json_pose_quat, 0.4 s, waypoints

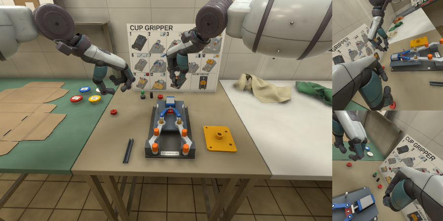R 823 -29 128, 1 0 -100, 79 61 1, 0, tips 21 44 153, 24 73 155, 9 55 79. L 743 186 116, 0 0 -100, -57 82 0, 8, tips 24 -38 133, 26 -78 136, 8 -54 93. Base. Camera 265 1 393, 80 2 -60, 2 -100 0
{"right": {"position": [0.823, -0.029, 0.128], "rotation": [0.004, 0.441, 0.898, 0.003], "gripper": 0.000, "thumb": [0.021, 0.044, 0.153], "index": [0.024, 0.073, 0.155], "middle": [0.009, 0.055, 0.079]}, "left": {"position": [0.743, 0.186, 0.116], "rotation": [0.000, -0.298, 0.954, 0.002], "gripper": 0.008, "thumb": [0.024, -0.038, 0.133], "index": [0.026, -0.078, 0.136], "middle": [0.008, -0.054, 0.093]}, "base": [0.000, 0.000, 0.000]}

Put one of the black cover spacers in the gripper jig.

{"right": {"position": [0.726, -0.049, 0.120], "rotation": [0.002, 0.602, 0.798, -0.001], "thumb": [0.022, 0.053, 0.150], "index": [0.025, 0.065, 0.152]}, "left": {"position": [0.743, 0.187, 0.115], "gripper": 0.007, "thumb": [0.024, -0.038, 0.134], "index": [0.026, -0.078, 0.135]}}
